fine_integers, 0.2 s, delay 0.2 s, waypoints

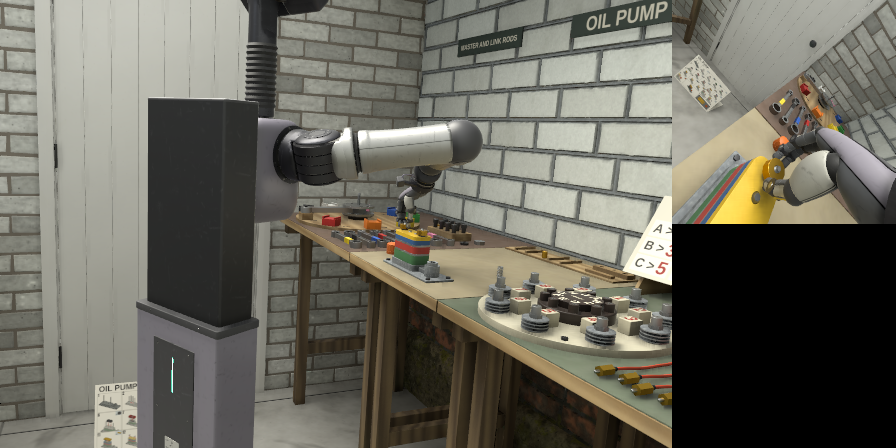R 512 -106 964, 0 0 -100, 55 84 0, 22, tips 12 22 105, 20 56 106, 5 57 106, -8 34 55. Base. Camera -834 -907 1203, 78 60 -16, 62 -78 6
51167,-10555,96395,-8949,-30112,-77,2196,1200,2186,10461,2032,5607,10594,522,5677,10573,-828,3402,5521,0,0,0

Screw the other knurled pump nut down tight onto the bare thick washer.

51148,-10569,96379,-14651,-27786,-86,611,1381,3346,10096,1943,4843,10315,521,5072,10241,-828,3402,5235,-26,-3,1
